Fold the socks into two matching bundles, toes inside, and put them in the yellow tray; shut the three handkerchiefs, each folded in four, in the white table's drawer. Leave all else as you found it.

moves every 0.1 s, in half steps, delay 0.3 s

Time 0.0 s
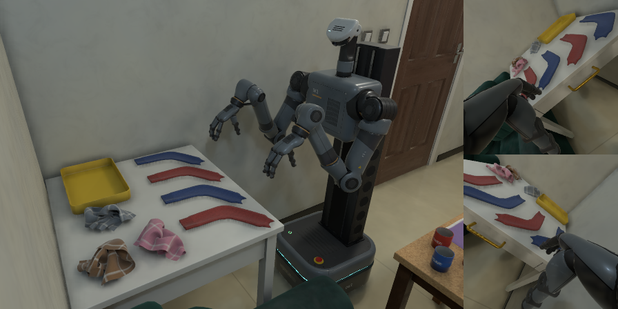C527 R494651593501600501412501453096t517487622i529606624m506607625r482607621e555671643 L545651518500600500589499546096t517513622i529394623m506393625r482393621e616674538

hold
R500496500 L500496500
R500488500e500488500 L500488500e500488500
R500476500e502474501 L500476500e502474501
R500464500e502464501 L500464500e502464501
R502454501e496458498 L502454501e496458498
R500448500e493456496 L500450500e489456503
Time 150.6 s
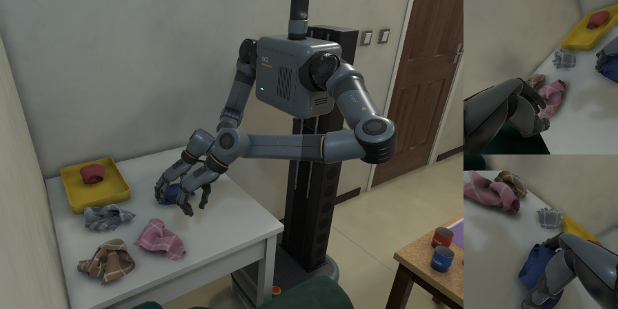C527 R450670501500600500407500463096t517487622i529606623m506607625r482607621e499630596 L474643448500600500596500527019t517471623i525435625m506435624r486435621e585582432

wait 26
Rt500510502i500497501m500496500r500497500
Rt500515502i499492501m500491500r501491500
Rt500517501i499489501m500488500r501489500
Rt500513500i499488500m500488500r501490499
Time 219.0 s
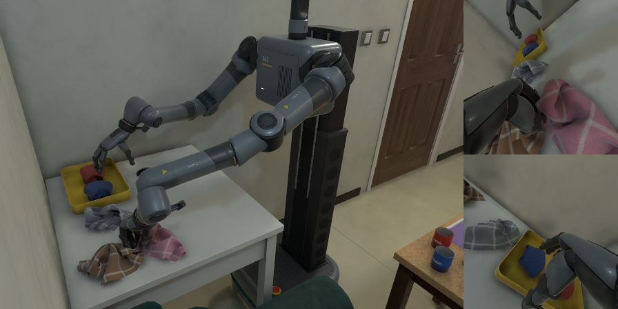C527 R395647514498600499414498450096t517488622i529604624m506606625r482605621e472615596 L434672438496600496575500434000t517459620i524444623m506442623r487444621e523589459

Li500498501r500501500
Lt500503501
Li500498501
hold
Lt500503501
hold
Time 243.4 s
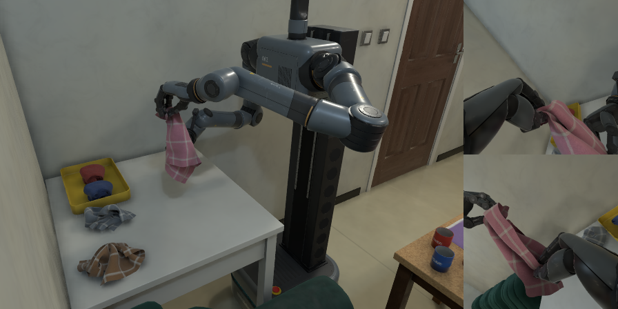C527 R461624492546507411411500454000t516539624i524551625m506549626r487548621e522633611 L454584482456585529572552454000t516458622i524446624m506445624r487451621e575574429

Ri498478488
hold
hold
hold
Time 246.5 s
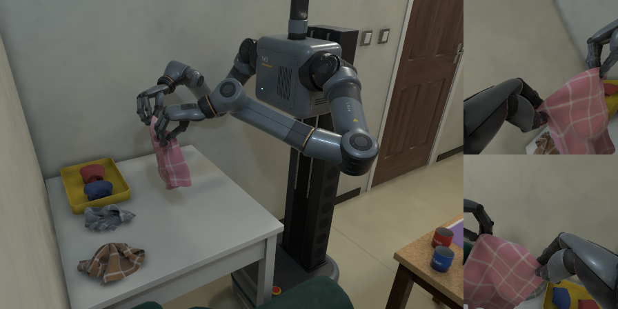C527 R433599506502582443421466449000t514543623i524549624m506551626r487548621e484622612 L454598466455589505588543521000t516458622i524446624m506445624r487451621e576593436

hold
hold
hold
hold
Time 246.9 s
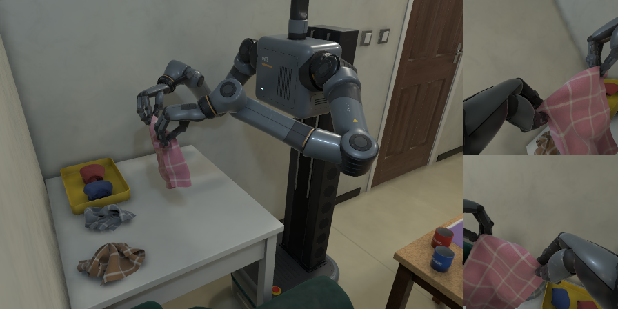C527 R433599506501582443422465449000t514543623i524549624m506551626r487548621e484622612 L454598466455589504588543521000t516458622i524446624m506445624r487451621e576593436

hold
hold
hold
hold
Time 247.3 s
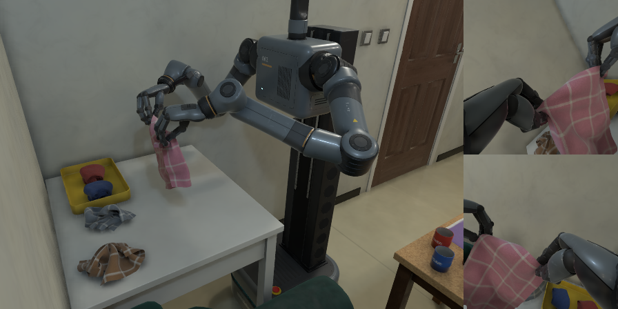C527 R433599506501582443422465449000t514543623i524549624m506551626r487548621e484622612 L454598466455589504588543520000t516458622i524446624m506445624r487451621e576593436

R501498498503502502500 L502504501506502499500
R504494498504502505500 L503510499513502498500
R506490494505502508500 L504516498518504497500
R507488493508504510500 L504520500523506497500
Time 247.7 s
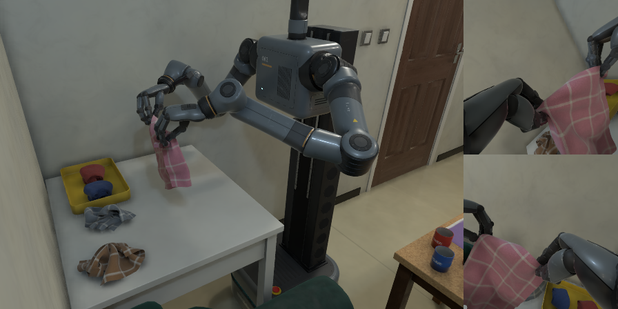C527 R433599506501582443421465449000t514543623i524549624m506551626r487548621e484622612 L454598466455589505588543520000t516458622i524446624m506445624r487451621e576593436

R507488493510506511500 L506524501524506496500
R509488494508506510500 L504524500525506494500
R509488494508506510500 L504524500526506495500
R507488493510506511500 L503524502525506497500
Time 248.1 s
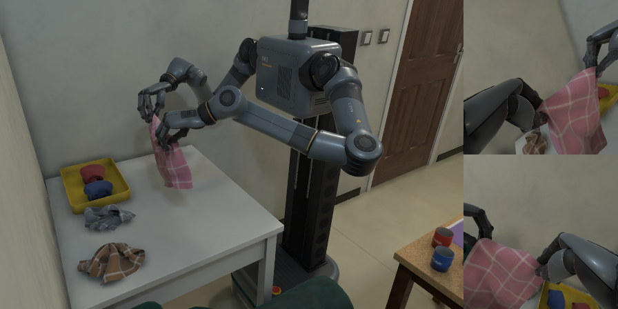C527 R434597505494585448422463449000t514543623i524549624m506551626r487548621e482621610 L455602467458588520590538524000t516458622i524446624m506445624r487451621e579594436

R506488494510504511500 L505524503524506496500
R506490494508504510500 L503524502524504496500
R508488495508506510500 L502524504525504497500
R508488495508506510500 L503524507526504500500
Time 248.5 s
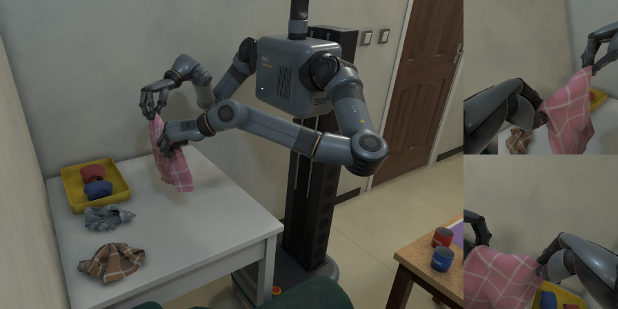C527 R436594503485588455423461449000t514543623i524549624m506551626r487548621e478619606 L456608468463584540592529526000t516458622i524446624m506445624r487451621e583594436

R509488494506506509500 L502526508525500501500
R507488493506506509500 L500528512525500501500
R507488493508506510500 L499526513526500500500e503510507
R506490494508506510500 L498526515526500500500e503512507
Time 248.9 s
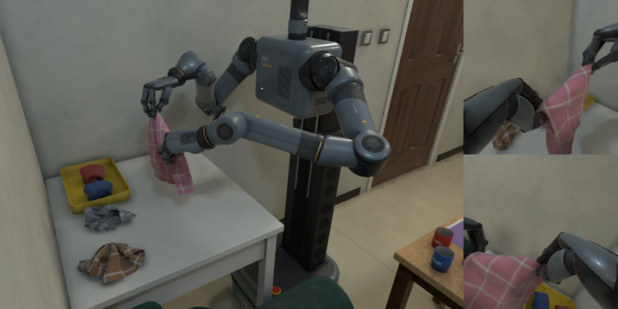C527 R437592502476589461424458451000t514543623i524549624m506551626r487548621e475617603 L457613470464574556593523529000t515458622i524446624m506445624r487451621e585596437

R508490495508504510500 L497526520525500501500e501518510
R508488495508504510500 L495528523525500501500e499520513
R506488494506506509500 L494528525525498501500
R506490494506506509500 L495526523525498501500
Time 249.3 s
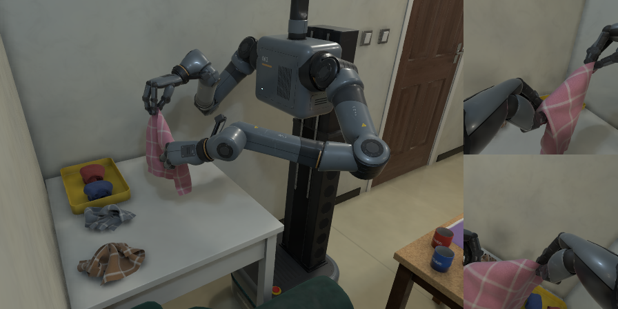C527 R438589501469589467425455451000t514543623i524549624m506551626r487548621e472615599 L456619474464562570593517533000t515458622i524446624m506445624r487451621e585599439

R505492496506504509500 L496522518521500501500
R505494496506504506500 L496514514514500499500
L498508508507500500500
hold
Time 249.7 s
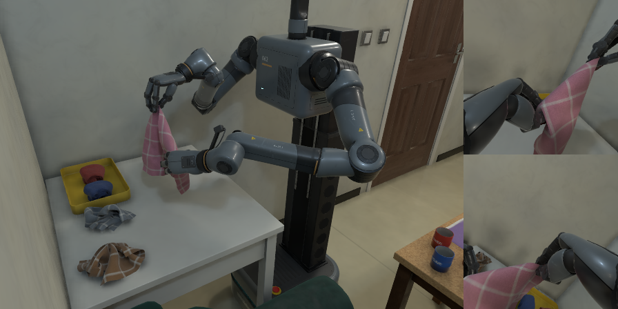C527 R439587500461588473426453452000t514543623i524549624m506551626r487548621e470612596 L455624479463548580592511537000t515458622i524446624m506445624r487451621e585603442

hold
hold
R500498500499500502500
Lt506470484i498519491m500510495r500499500
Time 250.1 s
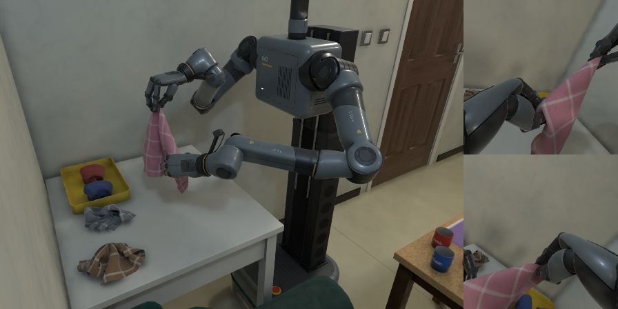C527 R440587500460588474426453452000t514543622i524549624m506551626r487548621e469612595 L455625480463545581592510537000t515458622i524446624m506445624r487451621e584604443

Lt504486493i500506496m500500498r499491501
Lt502511501i501487501m500486500r498478501
Lt502526502i502478501m500482500r498474500
Lt501530502i502475501m500483500r498482499
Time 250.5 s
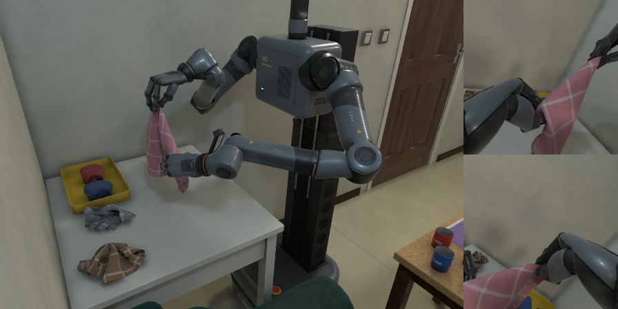C527 R439587500460588474427452452000t514543622i524549624m506551626r487548621e469612595 L455624480463545581592510537000t515458622i524446624m506445624r487449621e584604443

Lt500521501i502484500m500486500r499490499
Lt500508500i501494500m500492500r500495499
Lm500496501
Lr500498500
